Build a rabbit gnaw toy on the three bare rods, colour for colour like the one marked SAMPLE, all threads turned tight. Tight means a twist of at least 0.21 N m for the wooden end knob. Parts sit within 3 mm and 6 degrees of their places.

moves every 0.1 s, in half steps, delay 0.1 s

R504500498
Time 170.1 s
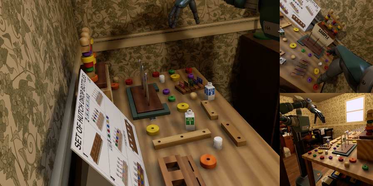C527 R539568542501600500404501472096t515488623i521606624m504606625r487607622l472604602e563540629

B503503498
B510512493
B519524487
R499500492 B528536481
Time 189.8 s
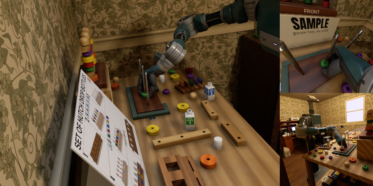C527 R490633509476591467419500559017t515524624i515567625m507544566r490542559l478541554e549582588

Rt500499500i500501500
Rt500499500i500502500
R504498501t500498500i500502500
R513488507t500497500i501503500
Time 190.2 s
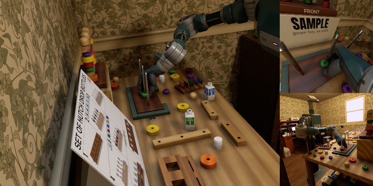C527 R490633509476591467419500559018t516523624i515569625m507544566r490542559l478541554e549582588

R527476517t499493500i500506500m500500501r500500501l500500501
R551460532t500489500i500511500m500499504r500500502l500499502
R571452546t500486500i500515500m500500505l501498503e534472559
R562452557m500500505r500500502l501499504e541464564
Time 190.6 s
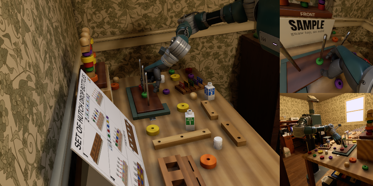C527 R497627514476591467419500559032t515514624i515578625m507544569r490542561l478540555e552580592

R538460567500502500500m500500504r500500502l501499502
R492468576500504500500r500500502l500500502
R451476583500506500500r500500502
R415482584500508500500
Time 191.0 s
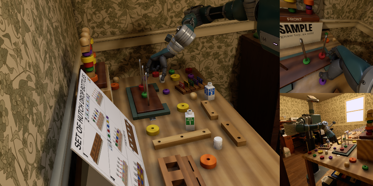C527 R499619531475591468421500561044t515506624i515587625m507544574r490542564l479539559e563572607

R397486581500510500500r500499501l500500501
R387488572500512500500r500499501e494486498
R381490563500512500500e475490480
R374496545502512501500r500499501e460498464
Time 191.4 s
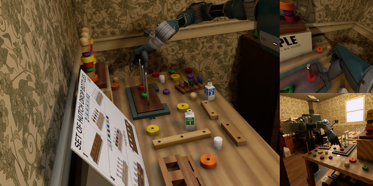C527 R476618546474592470426501567044t515506624i515587625m507544574r490541565l478539560e562570607

R374502528500510503500e448508448
R394522507500508503500e447516440
R419536493500508503500e454522440
R454546489502506501500e471520457
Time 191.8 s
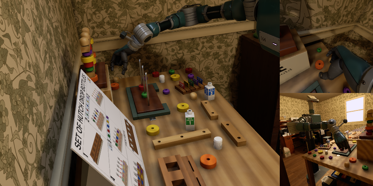C527 R456621551472591471429500571044t515506624i515587625m507544574r490540566l478539560e555571599

R480544490
R498528496
hold
hold
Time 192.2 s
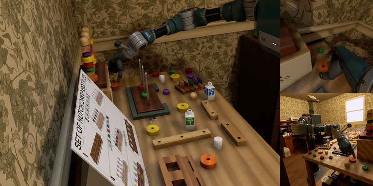C527 R451628550471591472431500572044t515506624i515587625m507544574r490540566l478539560e551574593

hold
R501520496t500503500i500496500
R501540496t500505500i500493500
R501550496t500505500
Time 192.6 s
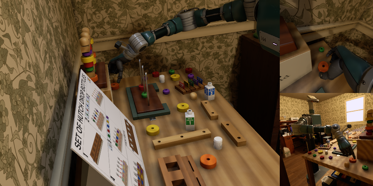C527 R451631549471592472431500572042t515508624i515585625m507544574r490540566l478539560e550575593

R501540498t500505500i500494500
R502526497t500504500i500495500
R504514498t500504500i500496500
Rt500503500i500496500
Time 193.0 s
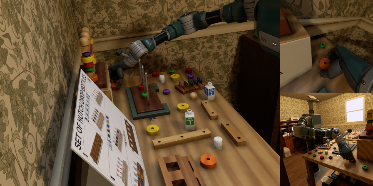C527 R451638549471591472431500572031t515514624i515576625m507544574r490540566l478539560e550579591

R503500500t500504500i500496500
Rt500499500i500501500
Rt500504500i500497500
Rt500508499i500493499m500500498r500500498l501501498
Rt500512499i501489499m500500497r500500497
Rm500500497r500500497l501500497
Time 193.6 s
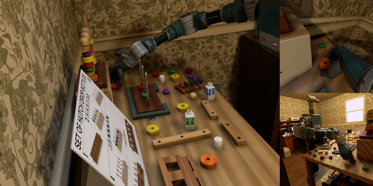C527 R451639549471591472431500572029t515516624i515575625m507544573r490540565l479539559e550579591

Rt501512498i502488498m500500497r500500497l501500497
Ri501488498m500500497r500500497
Rm500500497r500500497l500500498
Rm500500497r500500497l500500498
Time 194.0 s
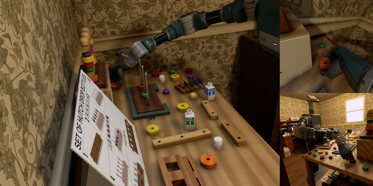C527 R451639549471591472431500572027t515517624i516574625m507544569r490540561l479539556e550579591

hold
Rt501512499m500500497r500501498l500501498
hold
R503490500
R504478498m500501498r499501498l500501498
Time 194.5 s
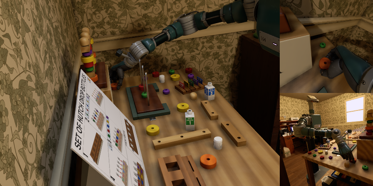C527 R451639549471591472431500572028t515517624i515574625m507544565r491541558l479540553e550579591

R508458496
R516442492
R526422484r500502499l500501500e503468517
R538406478e505460521
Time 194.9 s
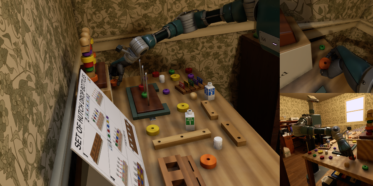C527 R452632549471591472431500572028t515517624i515574625m507545563r490542556l478541551e551577593

R552394468e506456522
R566390459
R576390446
R581396435
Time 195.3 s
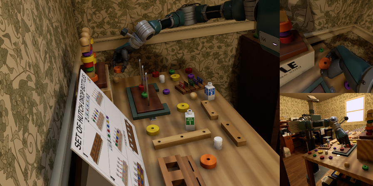C527 R461611543470591472431499572028t515517624i515574625m507545563r490543555l478542551e552569597

R585412419
R586430404e471474465
R584452390e461482448
R582474379e454492430
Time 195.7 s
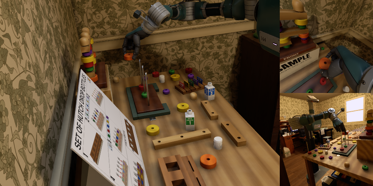C527 R479592525470591472431499572028t515517624i515574625m507545563r490543555l478542551e547562591

R579496377e452502416
R574506383e456490414
R565512406e469476431
R551512436e479466453
